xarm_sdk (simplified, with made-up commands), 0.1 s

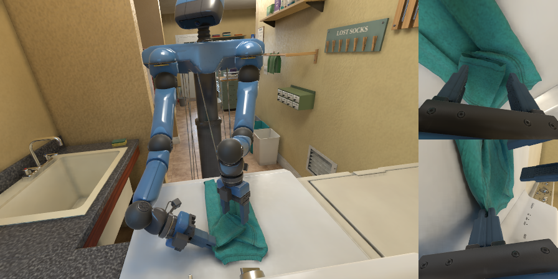R 711 -91 968, 10 84 -53, -5 54 84, 3. L 641 0 994, 9 3 -100, 78 62 9, 67. Base. Camera 1113 -103 1478, -91 7 -40, 11 99 -7
right.set_servo_cartesian([710.9, -90.7, 967.7, 122.5, 5.4, 176.3])
right.set_gripper_position(31)
left.set_servo_cartesian([641.3, 0.4, 994.1, 174.8, 2.1, 128.6])
left.set_gripper_position(602)
base.move(0.0, 0.0, 0.0)

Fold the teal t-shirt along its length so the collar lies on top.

right.set_servo_cartesian([711.1, -90.6, 967.5, 122.4, 5.3, 176.3])
right.set_gripper_position(9)
left.set_servo_cartesian([652.9, 12.1, 999.2, 177.5, 2.6, 137.3])
left.set_gripper_position(546)
base.move(-0.1, 0.0, 0.0)
